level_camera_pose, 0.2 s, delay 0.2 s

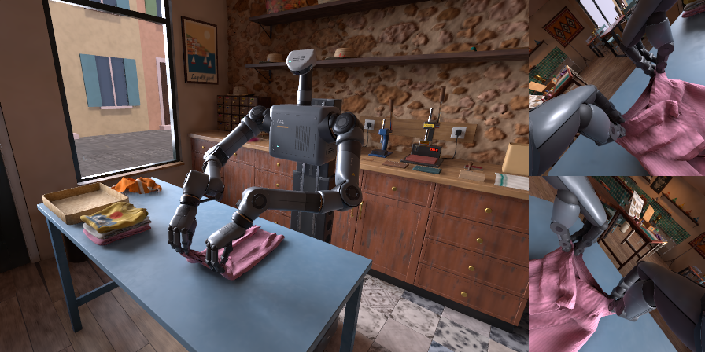R -242 485 761, -3 100 -7, -22 -8 -97, 0, tips 17 37 124, 24 52 125, 6 51 126, -13 48 121. L -124 488 684, -5 100 -6, 84 8 53, 1, tips 16 -36 124, 24 -52 126, 6 -53 126, -13 -47 121. Base. Camera 562, 1 30 95, 100 -2 0
R440621440497600493478492403000t500500500i500500500m500500500r500500500 L469622421495600494584508553001t500500500i500500500m500500500r500500500 B500500500

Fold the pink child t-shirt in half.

R440621441496600493478492403000t505535482i498478489m500485492 L469621421495600494584508553000t505464482i498524488m500513493
